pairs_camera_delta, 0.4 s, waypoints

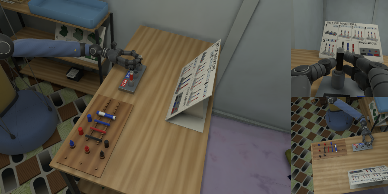R -45 -210 1235, 95 25 -17, -30 70 -65, 13, tips 0 -18 176, 15 18 178, -15 18 178. Base. Camera 886, 8 -65 -76

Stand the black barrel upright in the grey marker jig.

position x=+0 y=+0 z=+0 grip=+13 thumb thumb_x=+0 thumb_y=-7 thumb_z=+0 index index_x=+0 index_y=+5 index_z=+0 middle middle_x=+0 middle_y=+6 middle_z=+0 | base forward=-1 left=+0 turn_left=+0.0
